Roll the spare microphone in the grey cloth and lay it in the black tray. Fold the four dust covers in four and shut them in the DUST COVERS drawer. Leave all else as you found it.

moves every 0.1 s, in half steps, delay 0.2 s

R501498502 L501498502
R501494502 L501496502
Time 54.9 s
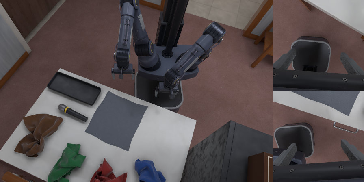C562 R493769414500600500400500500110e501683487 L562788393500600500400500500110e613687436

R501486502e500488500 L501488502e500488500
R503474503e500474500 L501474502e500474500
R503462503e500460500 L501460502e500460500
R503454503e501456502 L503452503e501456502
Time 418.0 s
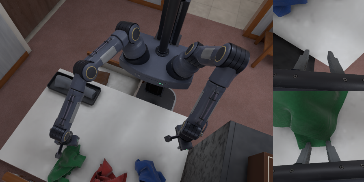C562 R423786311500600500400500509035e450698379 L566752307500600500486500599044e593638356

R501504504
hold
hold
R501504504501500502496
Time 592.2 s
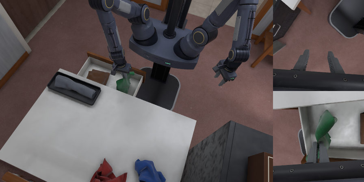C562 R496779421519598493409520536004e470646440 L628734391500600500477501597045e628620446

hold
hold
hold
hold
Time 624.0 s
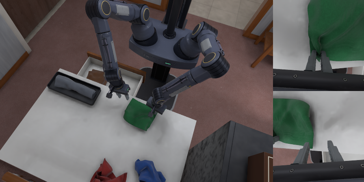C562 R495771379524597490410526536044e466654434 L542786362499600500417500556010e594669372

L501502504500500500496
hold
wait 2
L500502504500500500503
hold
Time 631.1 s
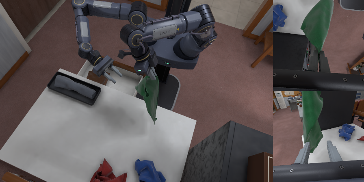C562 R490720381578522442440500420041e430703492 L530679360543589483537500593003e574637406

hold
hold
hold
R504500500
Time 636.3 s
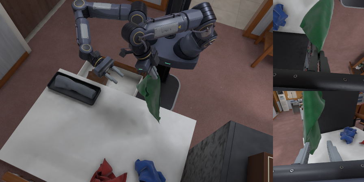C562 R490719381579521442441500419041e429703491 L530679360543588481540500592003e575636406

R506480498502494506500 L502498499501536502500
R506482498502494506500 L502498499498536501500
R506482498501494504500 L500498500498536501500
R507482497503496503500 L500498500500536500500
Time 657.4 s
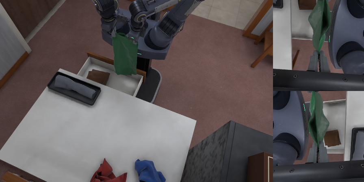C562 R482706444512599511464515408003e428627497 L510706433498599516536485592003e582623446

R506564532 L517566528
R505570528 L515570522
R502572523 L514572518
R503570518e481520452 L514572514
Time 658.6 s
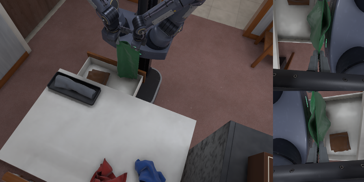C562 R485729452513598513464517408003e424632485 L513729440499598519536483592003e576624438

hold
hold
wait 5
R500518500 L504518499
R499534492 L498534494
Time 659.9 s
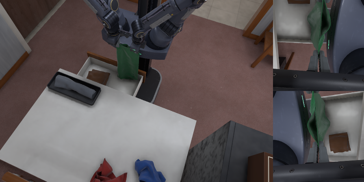C562 R484735448513598514464518409003e423635477 L512735437500598519536482591003e570626430

R488510470 L488510470
R486512471 L490512469
R487518466498500501500 L487520466
R486528465 L486528465498500501500
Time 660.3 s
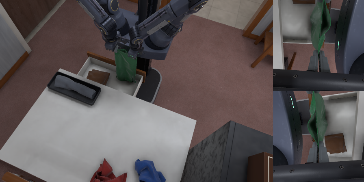C562 R481738441513598514464518409003e421638472 L509738430500598519537483591003e567629425

R485536463496500501500 L487536462
R486538465 L486538465496500501500
R487536466 L487538466
R486534471498500501500 L488534468496500501500
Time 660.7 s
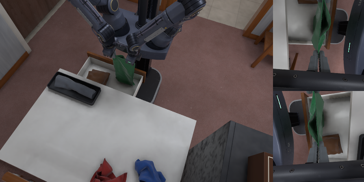C562 R478744433512598513464516408003e420643465 L506744422500598518537483591003e562633418

R487532473496500501500 L491532471496500501500
R490530474 L490530474
R490530474496500501500 L492530473496500500500
R490530474 L490528474
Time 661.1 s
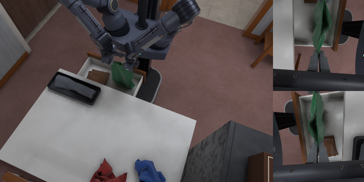C562 R475751427512599511464515408003e419648459 L503751416499599516537485592003e557637413

R488530475496500501500e493526477 L490530476496500501500
R489530477 L490532476
R490532474496500501500 L490534474496500501500
R490536474494500502500 L492536473494500502500
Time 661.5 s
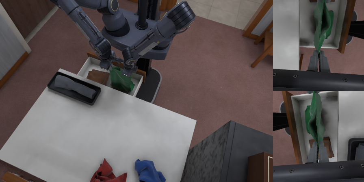C562 R473758421511599509464513408003e418653455 L501758410498599514537487592003e553641408

R490538474493502503500 L492538473493500503500
R490538476493500503500 L492538475493500503500
R490540474493500503500 L490540474493500503500
R489538478494500502500 L491536478494500502500
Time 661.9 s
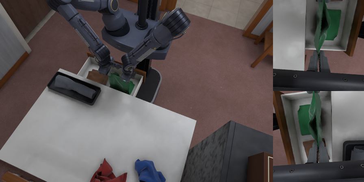C562 R471766416510599506463509408003e419658450 L499766404497599511537491592003e548646404

R492524486 L494524485
R499508496496500501500
R501498502 L503500501
hold
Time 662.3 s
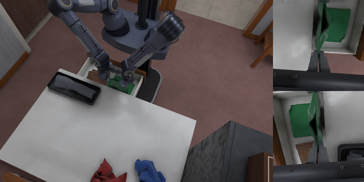C562 R469772411509600503463506407003e420661447 L497772400496600508537494593003e545649402

hold
hold
hold
hold
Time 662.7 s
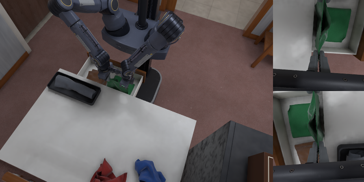C562 R469772412508600502463505407003e420660447 L497772400495600508537494593003e545649402

R496512501494500502500 L498512501493500503500
R492526501487500505500 L494526500487500505500
R491534499483500507500 L492534501483498505500
R494532500483500507500e519502484 L496534500483498505500
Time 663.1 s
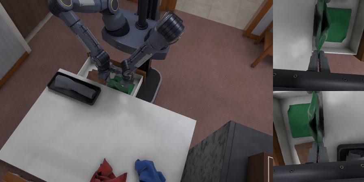C562 R469774412507600500463502407003e421660446 L497774400494600505537497593003e541649403

R496534501485500506500 L499534503483500507500
R500536506485500506500 L501536504485500506500
R503534507486500508500 L504536509485500506500
R506530515488500507500 L508532514487500505500
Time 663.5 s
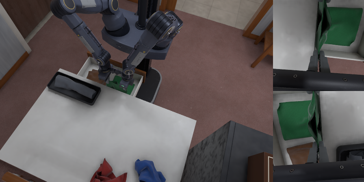C562 R467781411503599489463491407003e426661442 L496781400490599494537509592003e527650410

R509524522493500503500 L511524522
R513520534 L514518529
R515516539 L517516538
R518516545502500499500 L519516544501500497500e447522551
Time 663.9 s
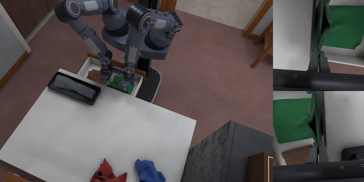C562 R469787415500598482464483408003e429664438 L497787403487598487536516592003e507653424

R519520548504500499500 L521520548503500497500
R521526548506500498500 L521526548504500499500
R519530548 L520530546504500499500
R518532545504500499500 L519532542504500499500
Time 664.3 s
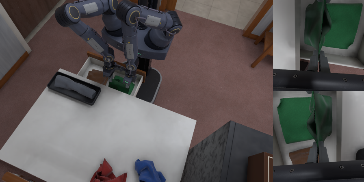C562 R472791424501599484464485408003e428670436 L501791412488599489537515592003e497658434

R515532539504500499500 L517532538506500498500
R512532532506500498500 L515532533506500498500
R511532528506500498500 L514532529506500498500
R510532526 L512534525504500499500
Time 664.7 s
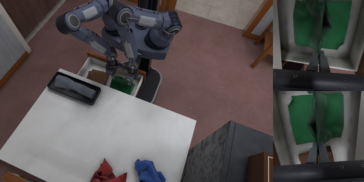C562 R476798432502599487463488408003e427680433 L504798420489599492537511592003e490666438

R509532522504500499500 L511534523504500499500
R508532520506500498500 L510534520504500499500
R507532519506500500500 L509532518506500498500
R507534519507500497500 L508534516507500497500
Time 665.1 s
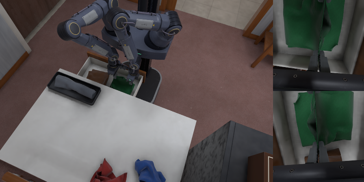C562 R478805436504599490463492407003e426688431 L506805425491599495537508593003e486674439

R507536517507500497500 L508536516507500497500
R506536515507500497500 L508536514507500497500
R505536513507500497500 L508538514507500495500e498540484
R504532509507500497500 L506534510507500497500
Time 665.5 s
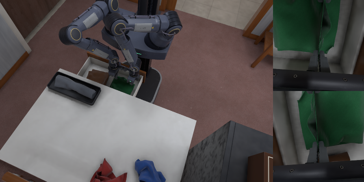C562 R479812440506600495463498407003e426696430 L507812428492600500537503593003e485682435

R502522506 L505522507
R501508504
hold
hold
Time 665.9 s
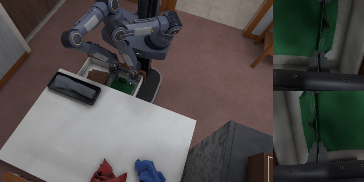C562 R480818441507600499463502407003e427700429 L508818430494600504537498593003e485686433

R501498502504500499510 L503500501503500497510
R501498504507500497514 L503500503507500495513
R500498504512500497500 L504500505511500496500
R503498507513500495518 L502500506513500495512
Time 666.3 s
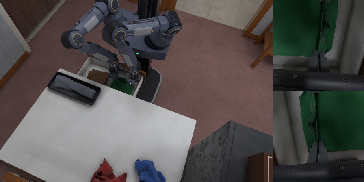C562 R480818442508600501463504407003e428699429 L508818430495600506537497593004e487685429

R505500507513500495500 L503498507513500495500
R505500507513500495504e534478487 L502498506513500495504
R505498507511500496500 L503498507511500496500
R505498507509500496504 L503500507509500496505
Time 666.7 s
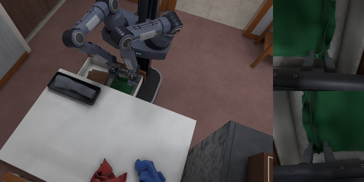C562 R480818443511599510463513408026e432695427 L508818431499599515537487592026e497683415

R504498509509500496500 L504500509509500496500
R504498509509500496505 L504500509509500496504
R503500507509500496500e506498498 L506498509509500496500
R504500509509500496500e496504501 L504498509509500496500e572522444
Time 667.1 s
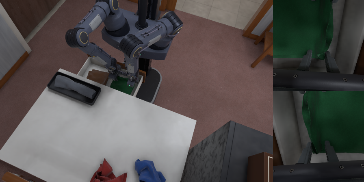C562 R480818444514598517464521409035e436692425 L509818433502598522536479591035e509685402

R504500511509500496500 L504498509509498496500
R507498512511500496500 L504500511509500496500
R505498513511500496500 L505498513511500496500
R505498513511500496500 L505498513511500496500
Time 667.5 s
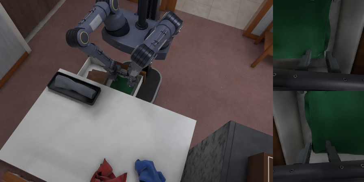C562 R481818446516596523464528411035e433694426 L510818434504596528535472589035e521689393

R504498511509500496500 L504498511511500496500
R504496511509500496500 L505496513511500496500
R504486509509500496500 L504486511510500498500
R503474507509500496500 L502474506508500499500
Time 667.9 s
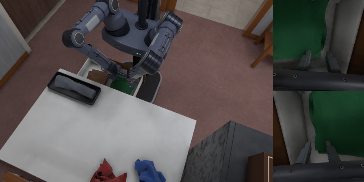C562 R482818448519593530465535413035e427698429 L510818436507593536535464587035e531694388

R500462500502500499500 L499464498502500499500
R496458491494500502500 L496458491496500501500
R497456486491500504500 L495454487491500504500
R495456487491500504500 L495454487491500504500
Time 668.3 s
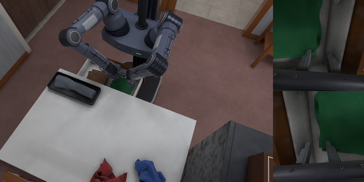C562 R482812448521592534466539414035e425693431 L511812437508592539534461585035e535690387

R495454487491500504500 L495454487491500504500
R494454485491500504500 L495456487491500504500
R492454484491500504500 L495456483489500504500
R487454484489500504500 L498454477489500504500e514448514
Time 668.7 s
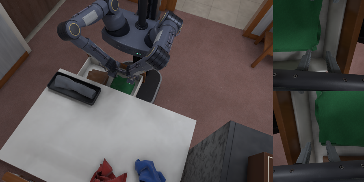C562 R481803445518594527465532412035e426682432 L509803434505594533535467588035e535678390

R485456482489500504500 L499456477489500504500e520450513
R484456481487500505497 L499454477489500504497e519448516
R483456483489500504500 L499456477487500505500e517448521
R485456484489500504500 L499456477487500505500e517452521
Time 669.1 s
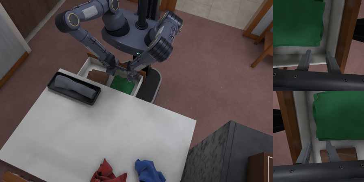C562 R478794441515597520464524410035e426671436 L509794429502597525536476590035e537667393

R490474491493500503500 L501474487e511472513
Le504490505
hold
hold
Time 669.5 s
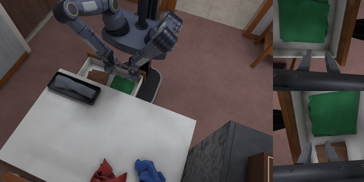C562 R475787438513598513464517408032e426664440 L509787425500598519537483591032e540660397

hold
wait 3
L496500501
hold
hold
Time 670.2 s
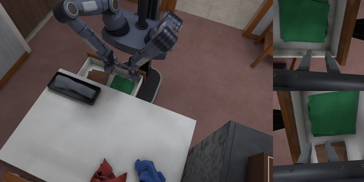C562 R475787438513598513464517409032e426664440 L508787425500598519537483591032e539660397

hold
R492472490494508500500 L502472488495490504500
R482446481488518498500 L501444476491482510500
R476432477484524498500 L500430468490478513500
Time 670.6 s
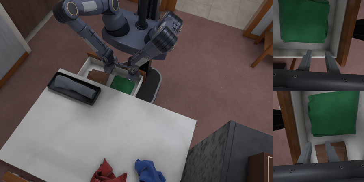C562 R475786437513598512462516409032e426662441 L508786424499598518535483592032e540658397

R474438478484524498500 L498438468490478513500
R475440473484522498500 L498442462490476513500
R471444470484522498500 L498446462490476513500
R473454470484522498500 L497452460492478512500
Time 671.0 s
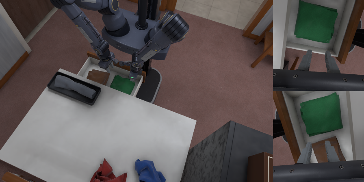C562 R470772432516599498447507415032e422650455 L508772417488599509520493598032e552646404

R470460469484524498500 L497460458490478513500
R470468467485526495500 L497468454491474514500
R468470463484528493500 L494472453491470516500
R468474461484530491500 L494474451494468517500
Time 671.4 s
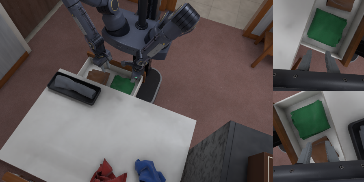C562 R464764426517597485434500425032e421643465 L507764408478597500504501600032e559639410

R465474460484530491500 L494474451494468517500
R465476460484530491500e496490523 L493476449494468517500
R464478458482530492500e502488516 L491476445492468518500
R463480456482530492500e510488509 L491478443494468517500
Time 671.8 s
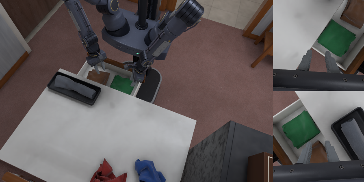C562 R456759417518594470419496441032e420640471 L505759397467594490481504598032e562636414

R462480453484530491500e520486501 L492480441494468517500
R459480451484530491500 L491482439492466518500
R459484451484530491500 L490482437492468518500
R456484448484530491500 L490484435492468518500
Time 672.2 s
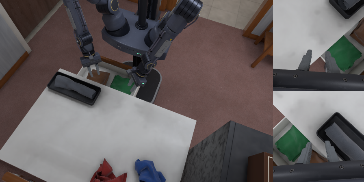C562 R449755407515589456409496460032e424637472 L504755385460589477458504591032e558634417

R457486446484530491500 L493488434494468517500
R452488444482532492500 L488490432494468517500
R455492447483528494500 L490492435493470516500
R470494467490518495500 L494494457495480510500
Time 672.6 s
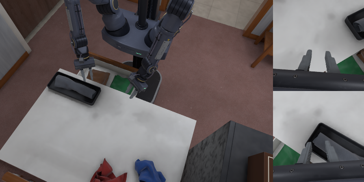C562 R439753396510582443402499481032e433635465 L501753371455582464438501579032e551634417

hold
hold
R503498503
hold
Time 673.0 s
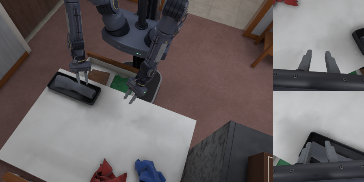C562 R435752392507579439401500489032e434636463 L500752366455579458431500573032e548635417

hold
B502502500
B507509500
B515520500
B524530500
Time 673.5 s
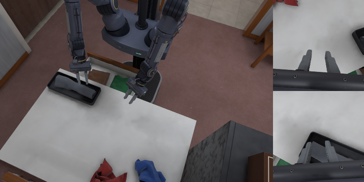C562 R435752391507579439401500489032e435636461 L500752365455579458431500573032e548635415

B531539500
L502500499 B536546500
B538550500
B540552500
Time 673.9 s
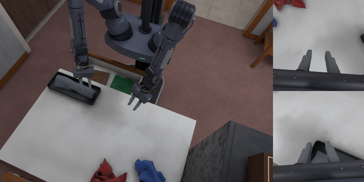C562 R444752376507579439401500489032e445636444 L509752350455579458431500573032e558635399

B540551500
B538548501
B535544501
B530538500
